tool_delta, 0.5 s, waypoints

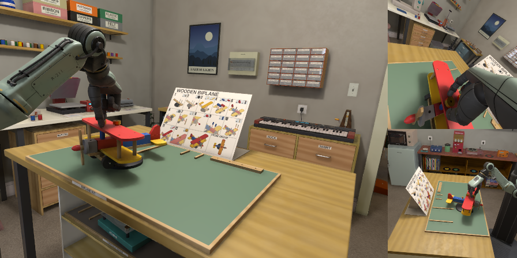R -287 160 778, 0 100 0, 5 0 100, 15, tips 12 32 148, 30 78 151, 8 54 80, -14 50 71. Base. Camera 332, 1 22 98, 100 -5 0

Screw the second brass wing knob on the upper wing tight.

R500500500500500500485t498516499i504485498m500500502r500500502 B500500500
